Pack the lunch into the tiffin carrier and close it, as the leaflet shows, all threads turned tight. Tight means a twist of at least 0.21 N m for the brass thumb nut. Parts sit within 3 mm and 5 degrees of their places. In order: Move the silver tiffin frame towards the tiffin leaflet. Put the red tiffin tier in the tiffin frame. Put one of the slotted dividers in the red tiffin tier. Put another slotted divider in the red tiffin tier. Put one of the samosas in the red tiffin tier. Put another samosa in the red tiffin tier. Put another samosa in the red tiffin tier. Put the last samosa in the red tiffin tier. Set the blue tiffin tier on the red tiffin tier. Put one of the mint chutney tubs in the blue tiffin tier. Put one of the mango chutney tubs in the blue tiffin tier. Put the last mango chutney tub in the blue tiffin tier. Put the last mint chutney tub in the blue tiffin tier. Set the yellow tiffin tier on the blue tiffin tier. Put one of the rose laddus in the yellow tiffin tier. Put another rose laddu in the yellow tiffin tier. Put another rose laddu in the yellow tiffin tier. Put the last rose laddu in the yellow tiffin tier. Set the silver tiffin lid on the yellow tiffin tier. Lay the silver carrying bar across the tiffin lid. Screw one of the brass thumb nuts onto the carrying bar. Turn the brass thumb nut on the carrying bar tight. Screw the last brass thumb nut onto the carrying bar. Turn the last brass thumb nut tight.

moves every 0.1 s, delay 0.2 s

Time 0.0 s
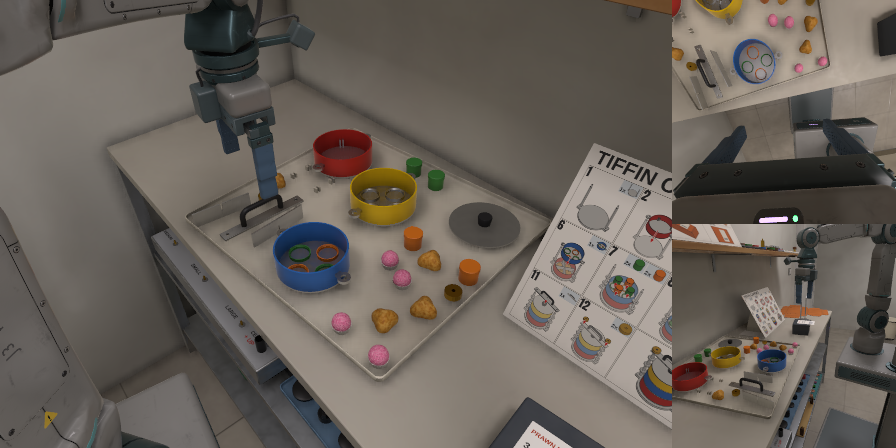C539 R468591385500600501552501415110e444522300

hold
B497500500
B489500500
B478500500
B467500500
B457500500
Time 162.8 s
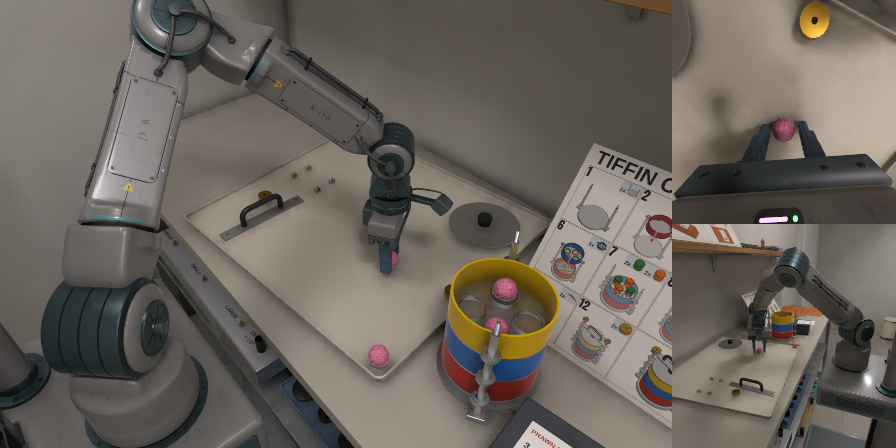C539 R516666419501600500468500405041e443558418

R500500500500500500497
hold
R500499500500500500497
hold
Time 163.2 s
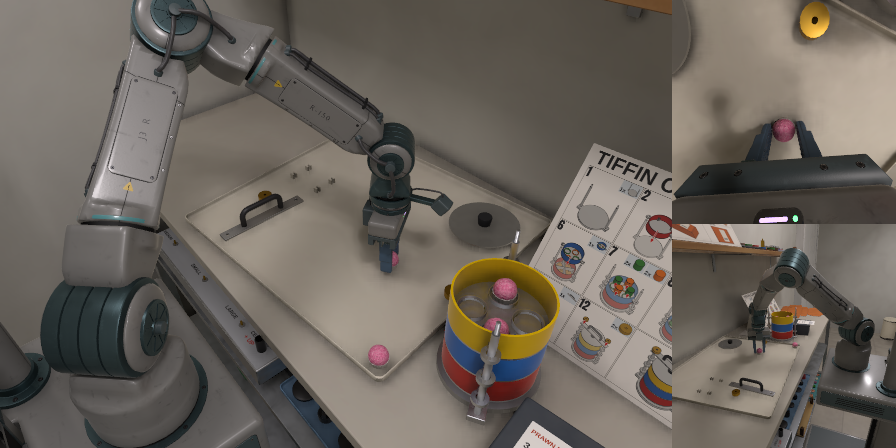C539 R516666419501600500468500405035e443558418

R500500500500500500497
hold
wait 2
R500493499
R500484499
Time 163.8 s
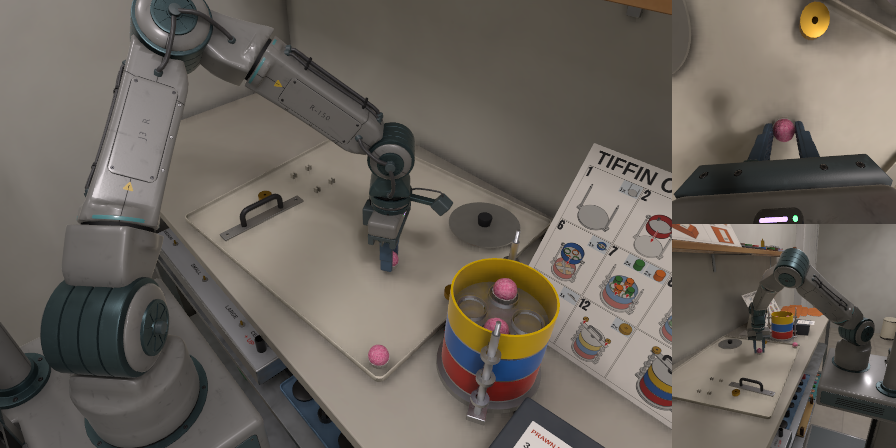C539 R516666419501600500468500405031e443558418

R501470498
R503460494
R508455483e494481482
R513454472e499481480
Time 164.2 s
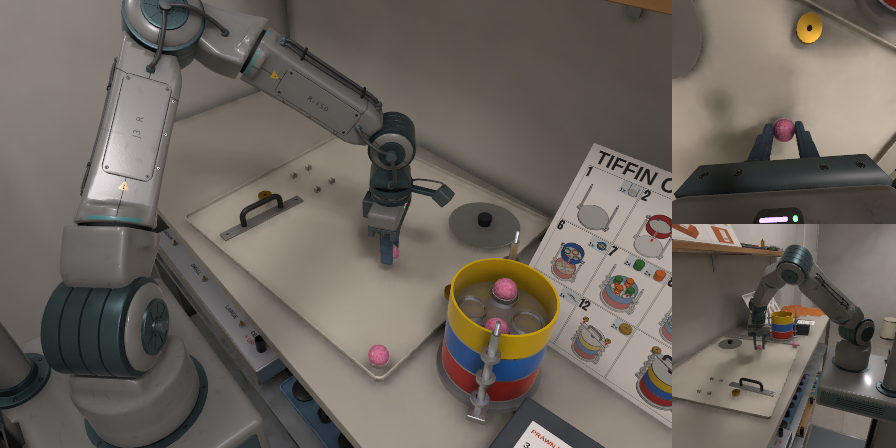C539 R516659418501600500468500405031e441554416

R516456465e505481478
R518460461e509483478
R520463458e512486479
R521466456e515488479
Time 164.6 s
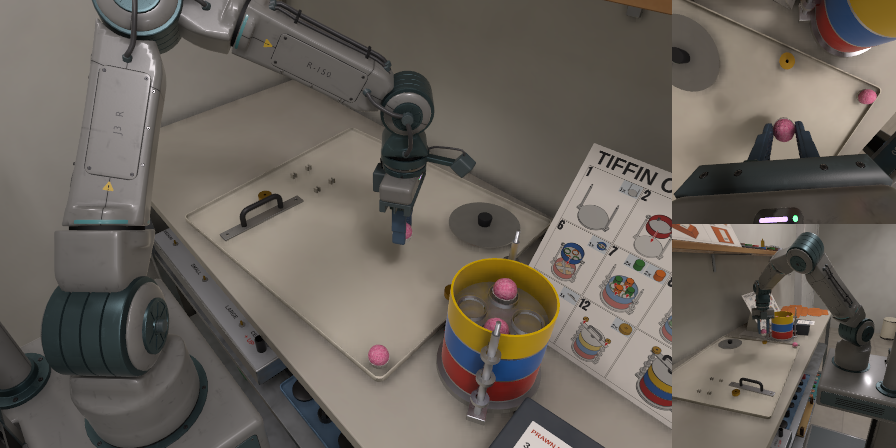C539 R521639408501600500468500405031e440545407

R522471454e518490480
R522476452e521493482
R523482451e524496483
R522489453e526499485
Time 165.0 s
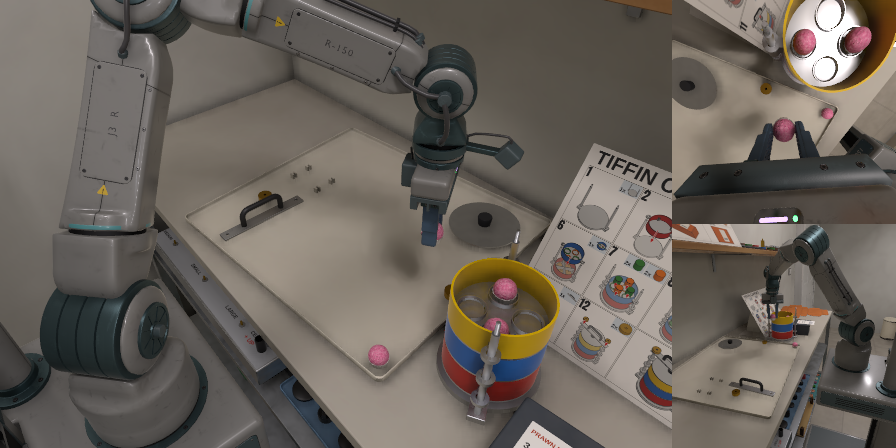C539 R530624389501600500468500405031e446540398

R516502465e522502491
R510512480e517504497
R504513492e510504501
R501510498e504503502
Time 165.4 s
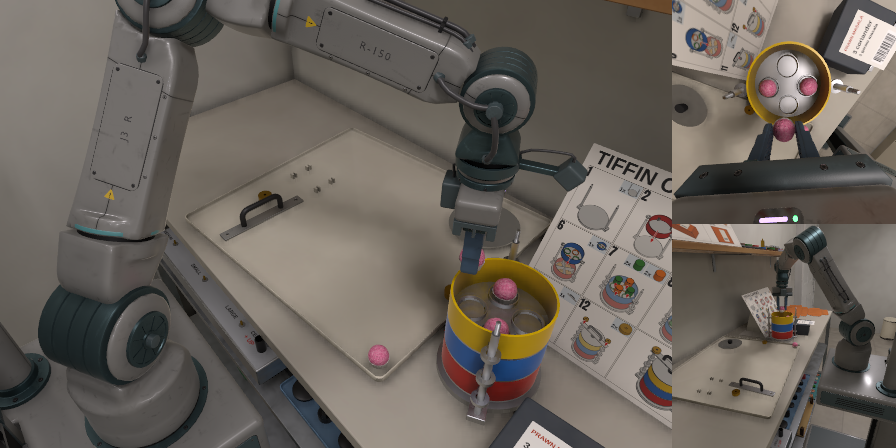C539 R540620370501600500468500405031e457539391

Re501502502
R500501500
hold
hold
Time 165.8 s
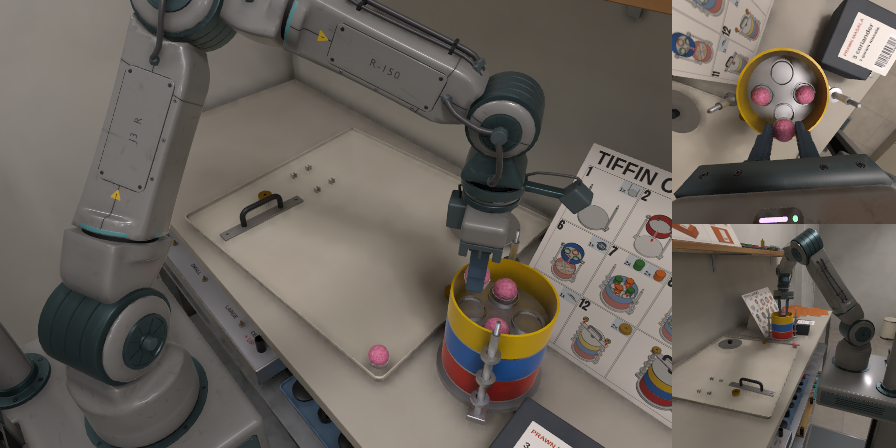C539 R541624368501600500468500405031e459540392

R500506500
R500514499501500500500
R500519499
R500521500
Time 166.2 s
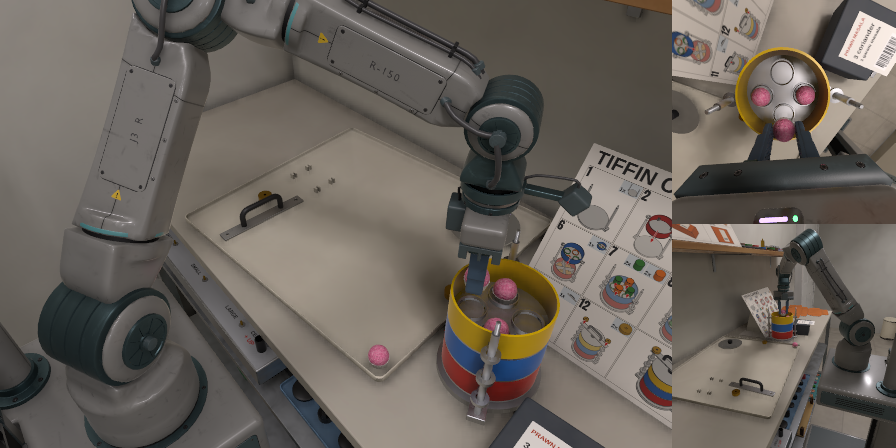C539 R541626368501600500468500405031e460541392

R500519500
R500515500
R500511499
R499508500
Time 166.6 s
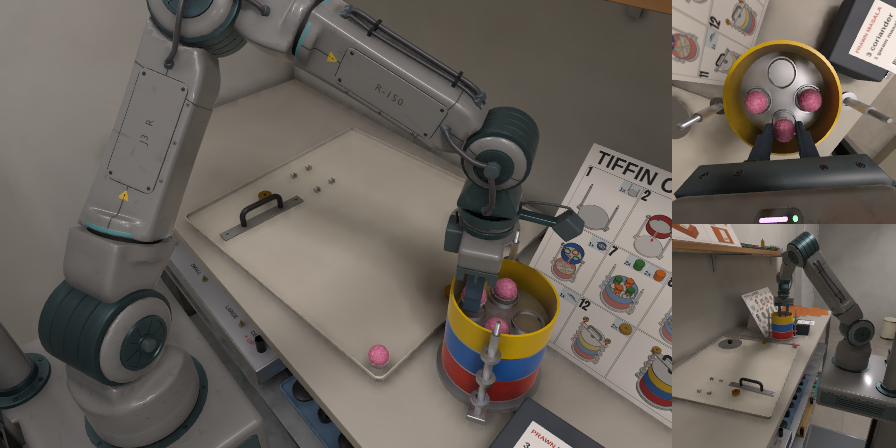C539 R541634368501600500468501405031e463543393

R500504501
hold
hold
hold
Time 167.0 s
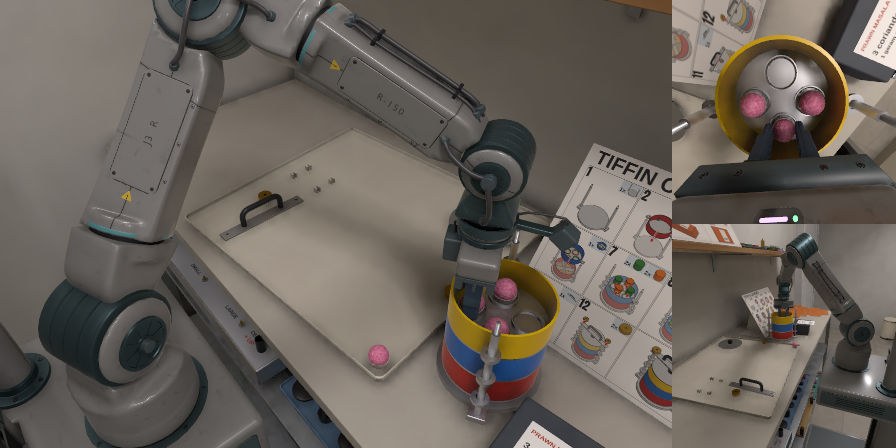C539 R541637368501600500468501405031e464543394

R500500500500500500507
hold
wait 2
R500495499
R500487499e496498500
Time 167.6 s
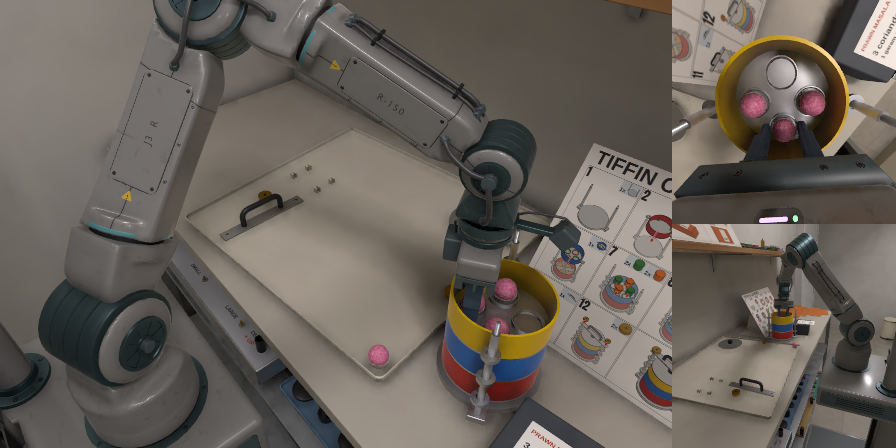C539 R541637368501600501468501405038e464544394

R497475500499499500500e488494499
R491461501498498501500e478487494
R477461499495497501500e467483493
R460477498492494502500e456484498
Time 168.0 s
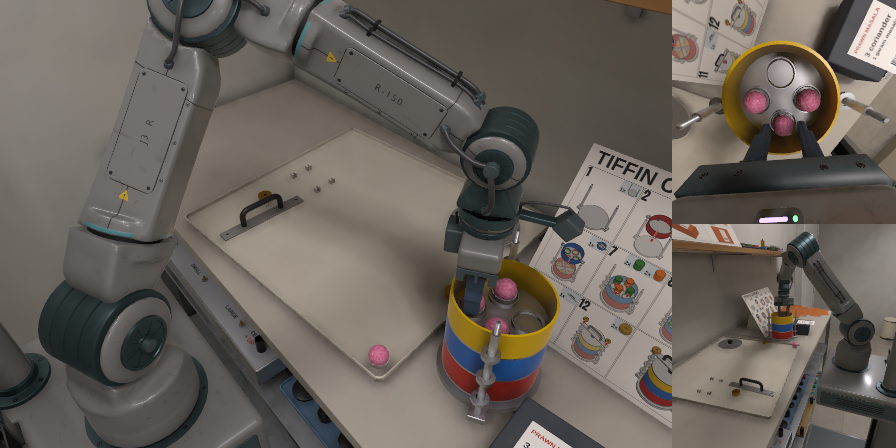C539 R540632367501600500469500405038e462542393

R453505499490492503503
R457533499490493503500
R465551499492495502500
R470557500493496502500
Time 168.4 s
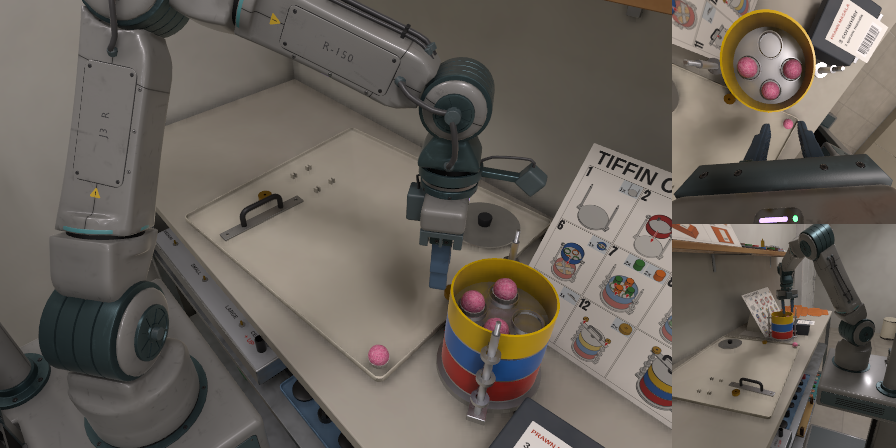C539 R526622367499599490476490403038e445536392

R475552499495496502500e504515521
R482542499496497501500
R488529500497498501500
R492518500
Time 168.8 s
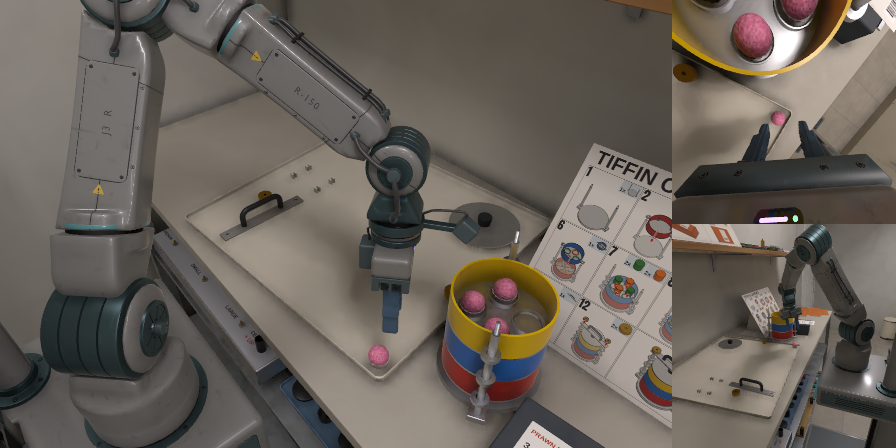C539 R513645366498598479483479404041e443541400

R496509500
hold
hold
hold
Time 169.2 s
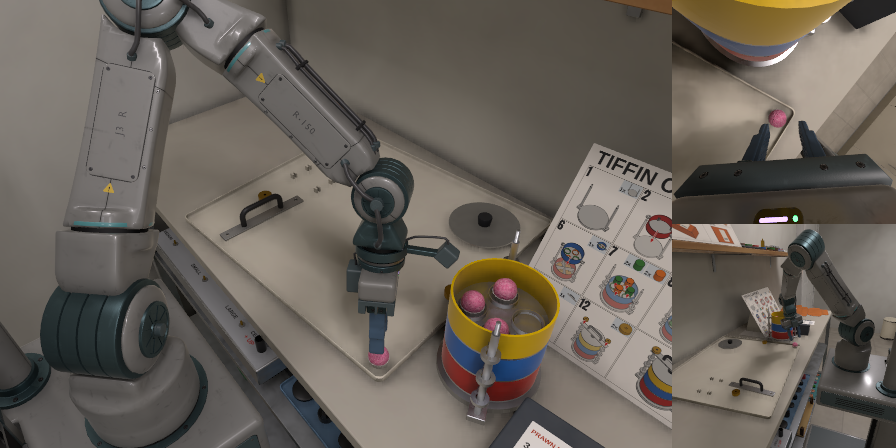C539 R509654366497597476485476404041e445544404

hold
R501507500
R501515500
R501521500
R500523500
